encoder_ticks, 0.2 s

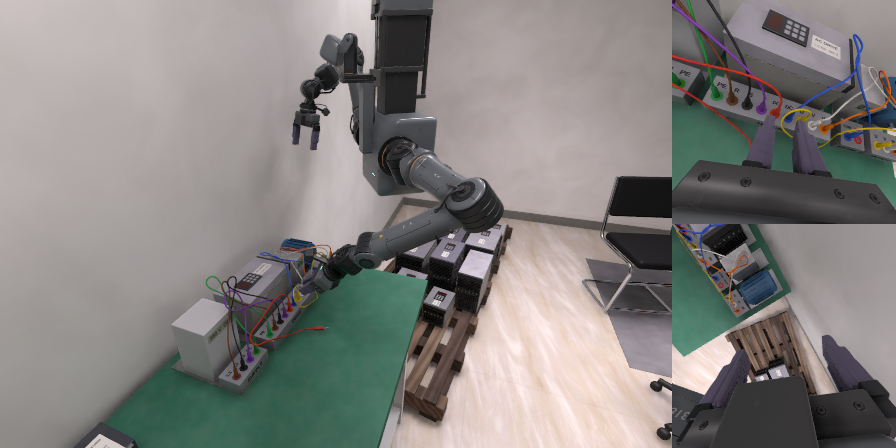R joints 0 141 46 139 -53 48 146, 312 -185 482, 18 5 -98, 61 -79 7, 94. L joints 63 99 -104 132 -8 -7 -102, 374 322 157, 59 -45 -67, -47 -87 17, 25. Torso joints 513. Base. Camera 417 1217 817, -14 -88 -45, -99 17 -2
2042,3653,2573,3624,1451,2594,3707,94,2765,3180,862,3553,1957,1973,891,25,513,0,0,2048

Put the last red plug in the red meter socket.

2042,3654,2573,3623,1450,2594,3706,94,2817,3133,992,3565,1617,1915,1155,25,513,0,0,2048
